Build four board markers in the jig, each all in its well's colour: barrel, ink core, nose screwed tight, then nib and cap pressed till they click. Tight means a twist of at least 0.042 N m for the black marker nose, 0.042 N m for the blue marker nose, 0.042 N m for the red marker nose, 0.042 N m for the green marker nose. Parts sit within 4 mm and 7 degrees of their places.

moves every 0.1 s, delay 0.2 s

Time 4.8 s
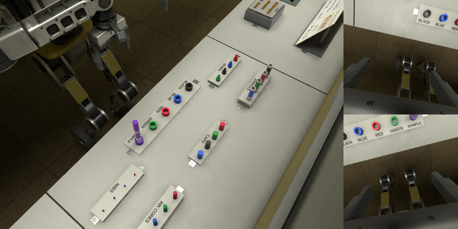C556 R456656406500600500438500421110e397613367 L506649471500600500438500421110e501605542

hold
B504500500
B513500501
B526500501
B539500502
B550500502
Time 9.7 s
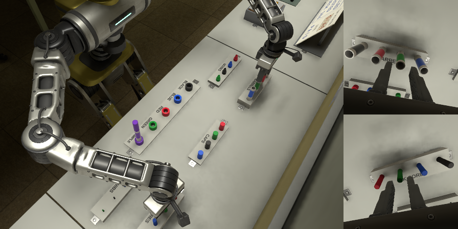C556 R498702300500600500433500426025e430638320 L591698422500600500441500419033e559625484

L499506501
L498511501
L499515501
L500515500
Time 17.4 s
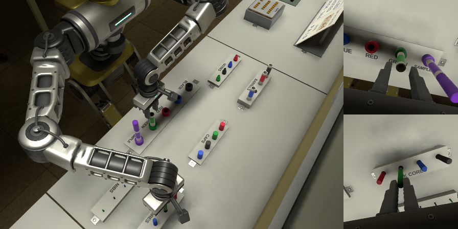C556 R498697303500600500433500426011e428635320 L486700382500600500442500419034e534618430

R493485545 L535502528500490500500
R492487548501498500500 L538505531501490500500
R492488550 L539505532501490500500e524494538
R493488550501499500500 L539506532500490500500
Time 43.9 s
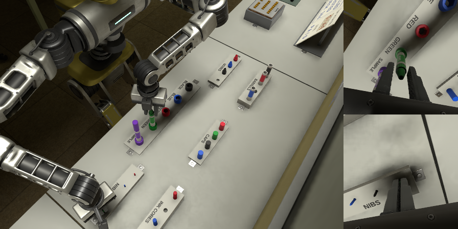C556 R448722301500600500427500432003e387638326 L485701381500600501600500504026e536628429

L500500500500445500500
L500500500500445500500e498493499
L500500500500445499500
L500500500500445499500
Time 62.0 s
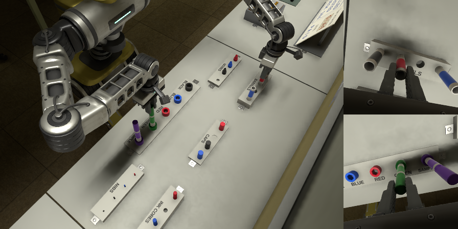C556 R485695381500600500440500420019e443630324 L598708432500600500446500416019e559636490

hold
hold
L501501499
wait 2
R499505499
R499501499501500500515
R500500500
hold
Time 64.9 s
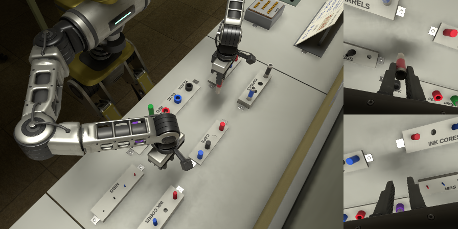C556 R501697326500600501440501420025e431633321 L544696414501600500446500416019e559628481

R509510475 L451502484e494497463
R506508485 L451502484e492499462
L450502484e489501460
R501501499 L452502484
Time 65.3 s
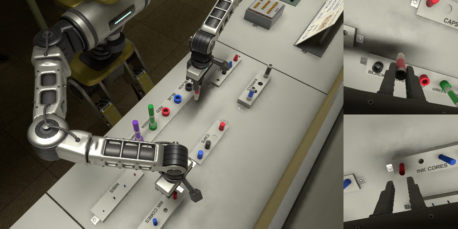C556 R506702312500600501440501420025e436636321 L523697406500600500446500416019e557627465

L457503486
R500500500 L465503489
L475503492
L484504495
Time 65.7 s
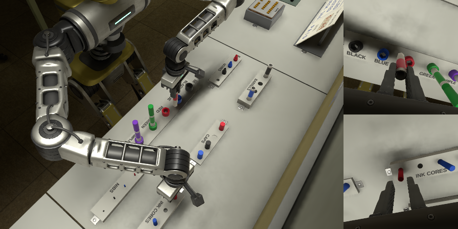C556 R506702311500600501440500420025e436636321 L503698399500600500446500416019e551628449

L493503498
hold
hold
L500500500
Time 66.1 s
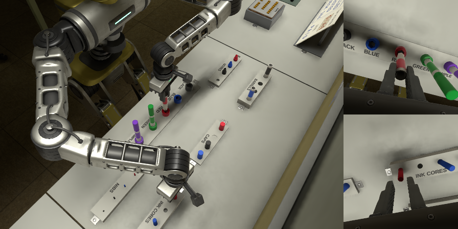C556 R506702311500600500440500420025e436636321 L497699397500600500446500416019e549629445

R500501500
R500505500 L501503500
R500510500 L502507500
R500513500 L502509500
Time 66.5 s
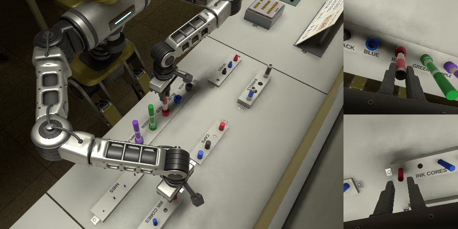C556 R506703311500600500440500420025e436636322 L497700397500600500446500416019e549629445

R501512500 L501510500
R500508500 L500513500
R500504500500500500484 L499514500
R500502500 L500511500
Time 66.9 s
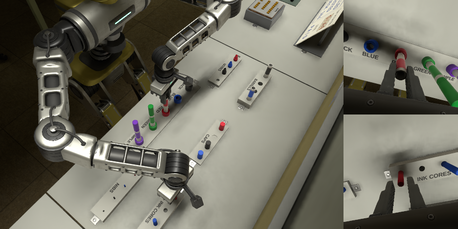C556 R506708311500600501440500420025e436638322 L497705397500600500446500416019e549632445

L500507500
hold
hold
hold
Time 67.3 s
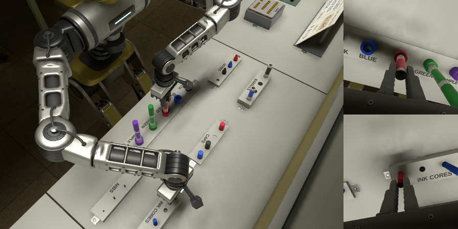C556 R506708311500600500440500420011e436639322 L497708397500600500446500416019e549634444

hold
L500500500
hold
hold
hold
L500500500500500500515
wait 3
R500498500 L500498500
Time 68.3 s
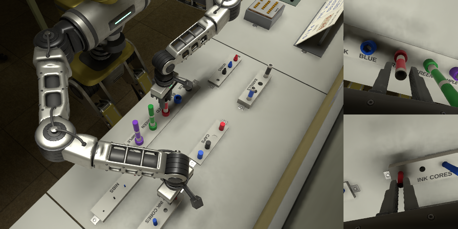C556 R506708311500600500440500420011e436639322 L497708397500600500446500416034e549634444

R500493500 L500494500
R500485500 L500489500
R500478500 L500483500
R500475504 L503480502500499500500
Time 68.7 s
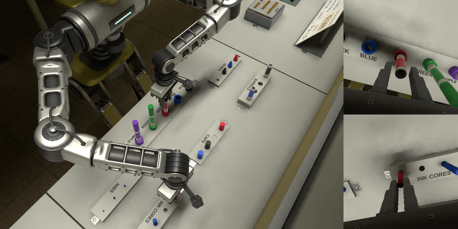C556 R506705311500600500440500420011e436637322 L497705397500600500446500416034e549632445

R499478513 L510484508500498500500
R498482525 L519492517500496500497
R497484539 L528498525500494500500
R496485549 L535501531500492500500
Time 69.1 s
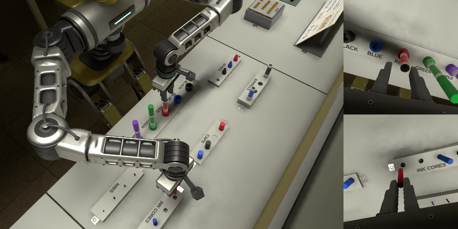C556 R506695317500600500440500420011e434633321 L502698401500600500449500414031e552629451

R495486552 L539503534500492500500
R495488552 L540505535501492500500
R496488553 L539506535501492500500
R496489554e513490503 L539507535500492500500e502500555
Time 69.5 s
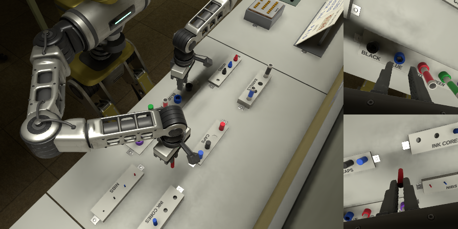C556 R503689339500600500440500420011e433630321 L518700416500600500459500409031e559629473

R496489554 L540507535500492500500
R495489553 L540506535501492499500
R495490553 L539507535501492499500
R496490553 L539507534500491500500
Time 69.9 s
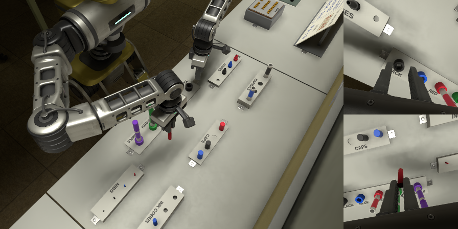C556 R501684362500600500440500420011e440627323 L535702432500600500471500404031e558630498

R496490553 L540507535500491500500
R496491550 L540507535500492499500
R496492544e529488518 L539507534501492499500
R497495536 L539507534501492500500
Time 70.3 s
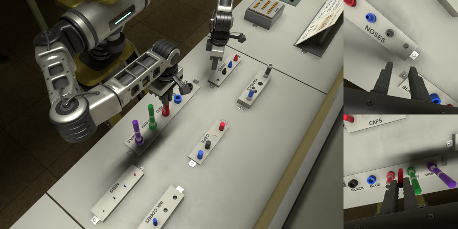C556 R499680385500600500440500420011e453623329 L552706447500600499483499401031e551633518

R498499525 L539507534500492500500
R499501515 L538508533500492500500
R499501506 L533507529500492500500
L526507522500492499500
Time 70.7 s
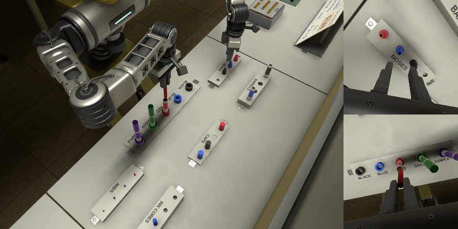C556 R497679397500600500440500420011e461620335 L569709463500600500496500400031e545635528

R500500500 L517506515500494499500
L510505509
L504503504501499500500
L501501500
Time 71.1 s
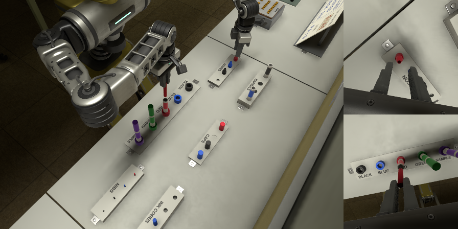C556 R497679398500600500440500420011e461620335 L577712470500600500504500400031e543636530

hold
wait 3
L500499500
L499499500
hold
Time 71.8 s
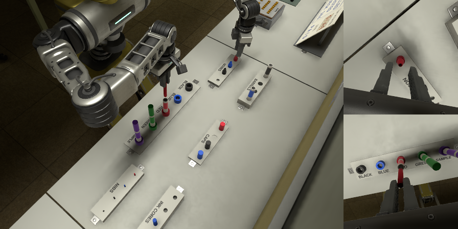C556 R497679398500600500440500420011e461620335 L577712470500600500505500400031e543636530

hold
R500504499 L500506501
R500509499 L500513501e503499498
R500512500 L500518500e504499496
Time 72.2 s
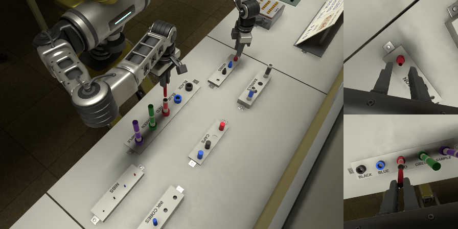C556 R497679397500600500440500420011e461621335 L577712470500600500505500400031e543636530

R500512500 L500520500
R500511500 L500518501
R500511500 L500513500
R499516500 L500508500
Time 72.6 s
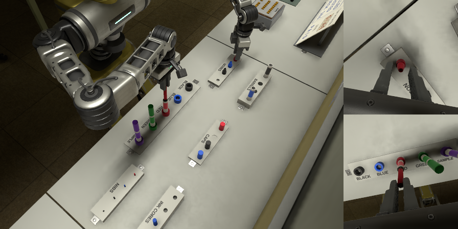C556 R497684397500600500440500420011e462623334 L577720471500600501505501400031e545636528

R500521500 L500504500500500500484
R500525501
R500525500
R500522500
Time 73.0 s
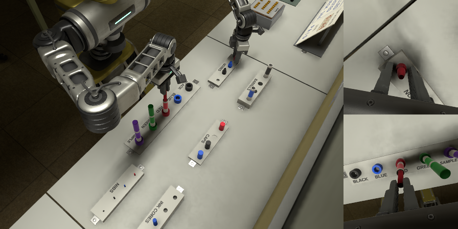C556 R497692397500600500440500420011e463628335 L577723470500600500505500400018e545637527

R500517500
R500511500
R500506500
hold
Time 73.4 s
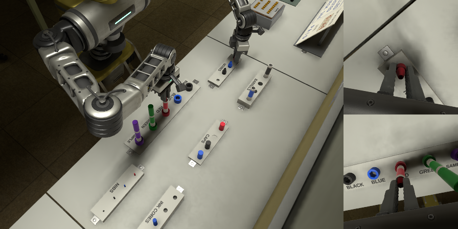C556 R497701397500600500440500420011e464633335 L577723470500600500504500400018e545637527

hold
hold
R500500500500500500514
hold
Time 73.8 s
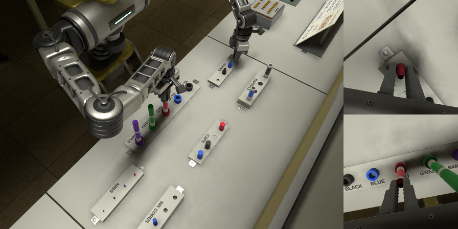C556 R497702397500600500440500420011e464633335 L577723470500600500505500400018e545637527

hold
hold
R500495500 L500499500
R500488500 L500496500
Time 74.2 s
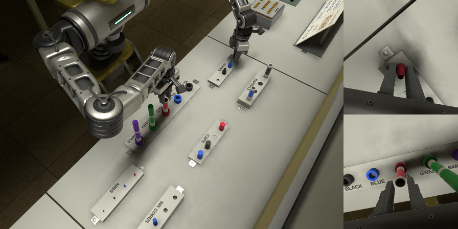C556 R497702397500600500440500420025e464633335 L577723470500600500505500400018e545637527

R501484494 L500491500
R501485484 L500487500
R500490471 L498484499500498500500
R497496457 L493481497500495500500
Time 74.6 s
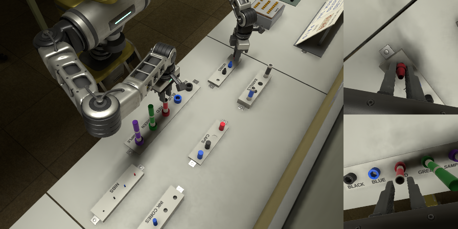C556 R497696394500600500440500420025e461630333 L577719471500600500505500400018e544636528

R493502449500500500491 L485480493500490500500
R490507448e455500481 L476481487500485500500
R486510449 L470484482500482500500
R483511449 L467487479500481500500
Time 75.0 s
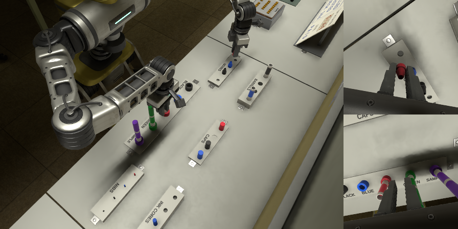C556 R495696374500600501440501420016e444630324 L571711467500600500519500402018e543635530

R480514451 L466489477500480500500e507495489
R477516453 L467491475500480501500e511494484
R475517455499500500500 L468493474500481501500e514495479
R473519457 L468494474500481500500e514496478
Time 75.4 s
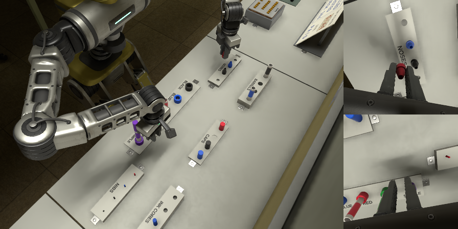C556 R487702352500600501440501420016e424633320 L556706457500600500547500412018e546634526

R473519462 L468494473500480500500e515496474
R473519470 L469494472500480501500e516495469
R479516478 L470494471499481500500e515494466
R486513487 L469495471499481500500
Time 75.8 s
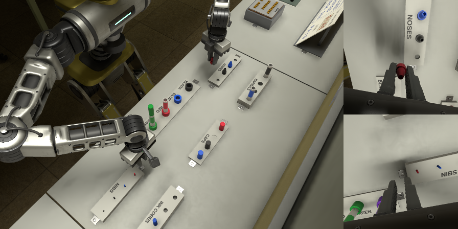C556 R475710335500600500440500420016e407635320 L543703445500600501570501429018e553632514

R492508493 L470495472500480500500
R497503497 L470495471500480501500
L470495470500480501500
L471495470500480500500
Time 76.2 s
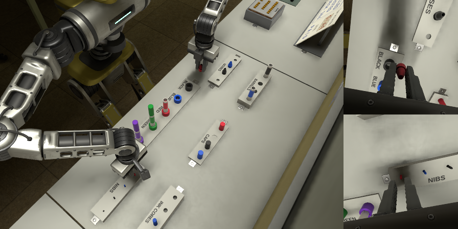C556 R471714331500600500440500420016e403636321 L529701432500600501588500452018e558630496

L471495470499481500500e500496454
L471495470499481500500e496495453
L471495470500480500500
L472495470500480500500
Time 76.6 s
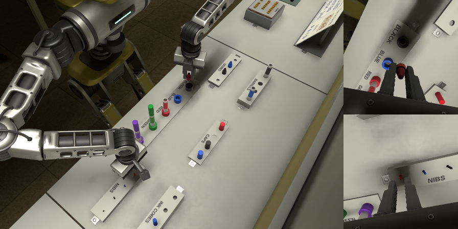C556 R471714331500600500440500420016e403637321 L517698418500600500598500479018e559629475

L472495471500481500500
L473496472499481500500
L476497474499481500500
L480498479500481500500
